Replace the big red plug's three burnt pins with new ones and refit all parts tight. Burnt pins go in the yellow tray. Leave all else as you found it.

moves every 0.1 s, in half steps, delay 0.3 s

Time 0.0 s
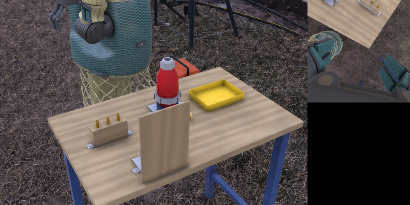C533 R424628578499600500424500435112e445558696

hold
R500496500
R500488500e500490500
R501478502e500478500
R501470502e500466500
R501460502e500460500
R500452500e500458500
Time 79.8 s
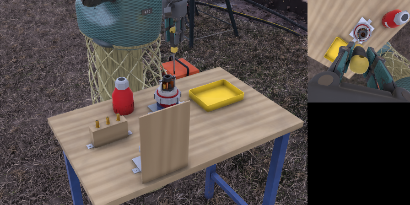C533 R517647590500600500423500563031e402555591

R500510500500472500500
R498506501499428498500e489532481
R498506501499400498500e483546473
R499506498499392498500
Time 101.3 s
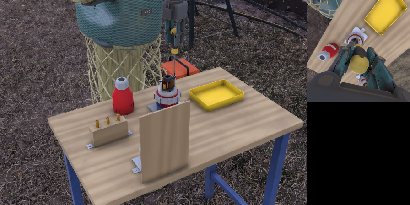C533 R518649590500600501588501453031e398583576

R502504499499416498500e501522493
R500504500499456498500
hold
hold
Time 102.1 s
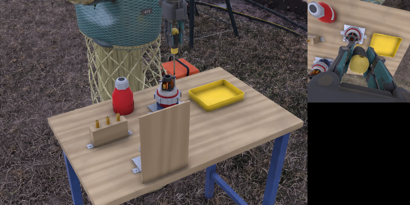C533 R517649590500600501593499537031e398588574

R500478500499506498500
R496478500500522500500e494490505
R492486497500548500500e492490506
R490494493500574500500e486486508
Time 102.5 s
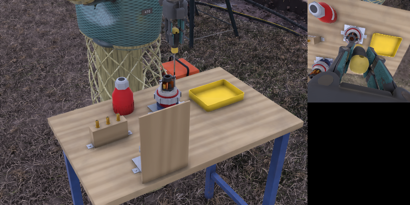C533 R518648589500600500593500536031e398587574

R485498491501592502500e485482511
R483500492501602502500e483480512
R483500492500604500500e482480513
R483500492500604500500e482480515
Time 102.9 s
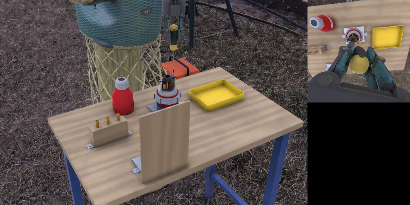C533 R516645589501600500600499502031e396585576

R483498492501604502500e482480515
R483498492501606502500e484480514
R483500492501606502500e484480514
R483500492500604500500e482480515
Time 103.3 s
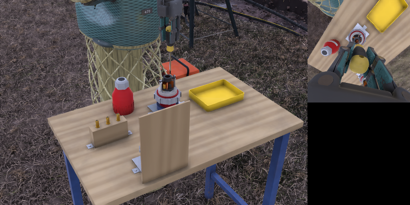C533 R512645586500600500566500425031e391580580

R483500492500604500500e483478516
R481498493501606502500e485478516
R483500492501606502500e485478516
R486500493500600500500e488478517
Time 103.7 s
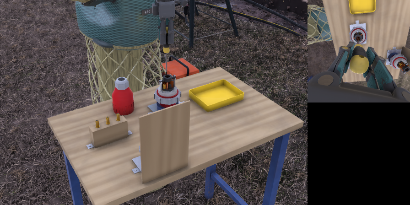C533 R508645585500600500502500400031e388577582

R487500495500588500500e490480516
R488502497501568502500e492486510
R495510498501542502500
R499514498500520500500
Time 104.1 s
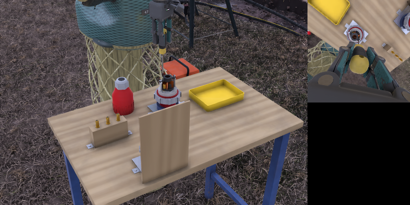C533 R505645583500600500430500428031e385572585

hold
hold
R499498503500500500500
hold
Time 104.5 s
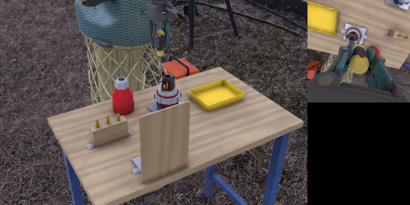C533 R503648582500600500409500457031e384570587

R503502501
R503506501
R501512502
R501514502
